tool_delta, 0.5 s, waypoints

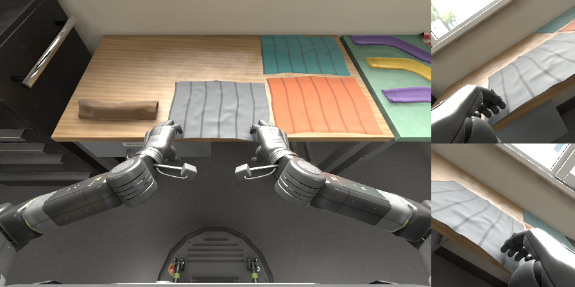R 116 491 282, -13 93 34, 0 -34 94, 71, tips 15 4 124, 21 90 125, 4 91 125, -12 89 122, -27 90 109. L -113 490 282, 14 93 33, 0 34 -94, 70, tips 15 -5 125, 21 -89 126, 4 -89 125, -12 -90 122, -27 -90 109. Base. Head 0 52. Camera 1272, 0 86 51, 100 0 0

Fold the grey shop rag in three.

R500507500501500500499t500500500m500497500r500500500l500502500 L500489499500500500501t500500500i500500500m500499500r500500500l500498500 B500500500 E499500
